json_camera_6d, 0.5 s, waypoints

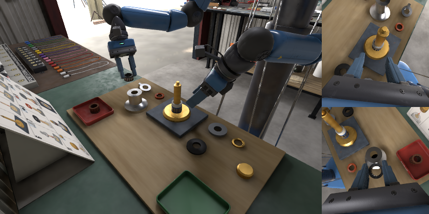R -122 -124 691, 24 97 7, -92 25 -30, 35. L 108 -29 580, -49 52 70, 45 -54 71, 53. Base. Camera 441, -3 -80 -60
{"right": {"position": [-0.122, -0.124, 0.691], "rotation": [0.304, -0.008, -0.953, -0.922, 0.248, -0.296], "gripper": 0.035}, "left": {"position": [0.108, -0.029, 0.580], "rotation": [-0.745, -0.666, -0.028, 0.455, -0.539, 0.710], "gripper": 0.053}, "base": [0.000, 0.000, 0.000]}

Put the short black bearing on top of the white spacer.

{"right": {"position": [0.030, -0.112, 0.571], "rotation": [0.302, -0.014, -0.953, -0.921, 0.253, -0.296], "gripper": 0.026}, "left": {"position": [0.220, 0.060, 0.532], "rotation": [-0.745, -0.666, -0.029, 0.455, -0.541, 0.708], "gripper": 0.053}, "base": [0.000, 0.000, 0.000]}
